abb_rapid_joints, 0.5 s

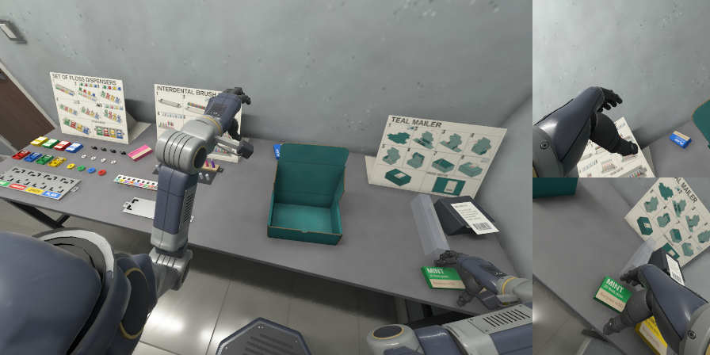R joints 14 23 44 92 19 -96 -68, 422 -426 41, 0 0 -100, 97 26 0, 93, tips 15 -8 124, 21 98 126, 4 102 126, -13 102 122, -28 101 104. L joints 33 32 -28 124 11 -69 9, 554 231 358, 71 0 -71, -71 0 -71, 86, tips 15 3 124, 21 -97 125, 4 -98 125, -13 -98 121, -27 -94 107. Torso joints 581. Base. Camera 109 23 661, 64 20 -74, 30 -96 0
T_ROB_R: MoveAbsJ [13.9,22.8,44.2,91.6,19.4,-95.7,-68.3], vmax, fine, tool0;
T_ROB_R: g_MoveTo 93.4;
T_ROB_R: Set_thumb [15.3,-8.2,124.2];
T_ROB_R: Set_index [20.9,98.3,126.5];
T_ROB_R: Set_middle [4.1,101.9,125.7];
T_ROB_R: Set_ring [-12.5,102.4,121.7];
T_ROB_R: Set_little [-27.9,101.2,104.0];
T_ROB_L: MoveAbsJ [33.1,32.1,-28.2,123.7,11.4,-68.6,9.2], vmax, fine, tool0;
T_ROB_L: g_MoveTo 86.0;
T_ROB_L: Set_thumb [15.2,3.5,124.2];
T_ROB_L: Set_index [21.1,-97.2,125.5];
T_ROB_L: Set_middle [4.2,-97.8,124.8];
T_ROB_L: Set_ring [-12.9,-97.7,121.2];
T_ROB_L: Set_little [-26.6,-94.4,107.1];
Set_torso [581.4];
Set_base [0.0,0.0,0.0];

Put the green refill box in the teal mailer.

T_ROB_R: MoveAbsJ [13.6,20.7,44.5,88.8,20.7,-91.5,-69.9], vmax, fine, tool0;
T_ROB_R: g_MoveTo 93.3;
T_ROB_R: Set_thumb [15.3,-8.5,124.8];
T_ROB_R: Set_index [21.1,101.0,125.9];
T_ROB_R: Set_middle [4.2,102.1,125.7];
T_ROB_R: Set_ring [-12.5,102.6,121.7];
T_ROB_R: Set_little [-27.8,101.0,104.4];
T_ROB_L: Set_thumb [15.0,3.5,124.2];
T_ROB_L: Set_index [21.0,-96.7,125.4];
T_ROB_L: Set_middle [4.2,-97.7,124.8];
T_ROB_L: Set_ring [-12.9,-97.8,121.2];
T_ROB_L: Set_little [-27.4,-97.9,105.3];
